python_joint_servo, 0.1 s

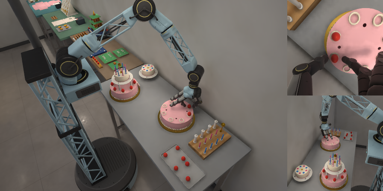R joints 11 61 -27 91 -140 -41 -19, 678 -352 112, -3 3 -100, -77 64 4, 41, tips 0 -34 176, 30 124 157, 0 31 178, -30 123 159. Torso joints 766. Camera 21 -992 1075, 32 65 -69, 86 -50 -8
arm.servo_j([0.197, 1.072, -0.478, 1.585, -2.441, -0.709, -0.338])
arm.gripper.move(0.041)
arm.move_thumb(0.000, -0.034, 0.176)
arm.move_index(0.030, 0.124, 0.157)
arm.move_middle(0.000, 0.031, 0.178)
arm.move_ring(-0.030, 0.123, 0.159)
torso.move(0.766)

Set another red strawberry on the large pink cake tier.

arm.servo_j([0.193, 1.059, -0.485, 1.591, -2.444, -0.718, -0.336])
arm.move_index(0.030, 0.125, 0.157)
arm.move_ring(-0.030, 0.125, 0.157)
